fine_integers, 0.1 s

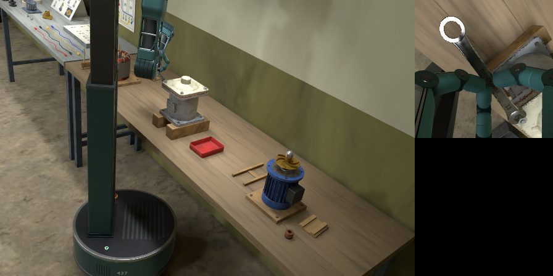R 101 219 229, 13 7 -99, 76 -65 5, 6, tips 0 -7 135, 18 10 136, -5 3 136. Base. Camera 43 -1619 986, 16 85 -51, 98 -11 13
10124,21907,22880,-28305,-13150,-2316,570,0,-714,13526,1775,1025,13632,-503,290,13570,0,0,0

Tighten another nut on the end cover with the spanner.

10196,21749,22883,-28306,-13161,-2312,0,0,-415,13375,1120,672,13282,-106,92,13218,11,0,-1
